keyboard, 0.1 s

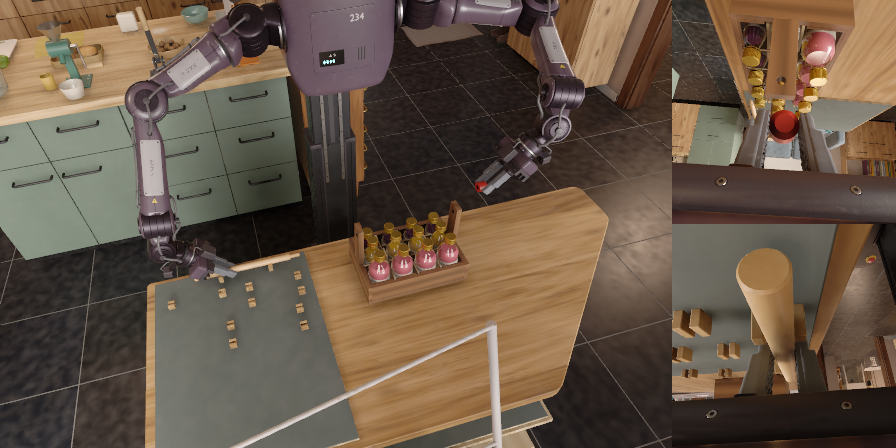R -343 1036 855, 68 71 18, -26 0 97, 17. L 339 818 928, -69 70 -18, 26 1 -96, 25. Base. Camera 1070, -3 71 70, 100 5 0

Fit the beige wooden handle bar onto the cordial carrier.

R> r4 x17 L> x25
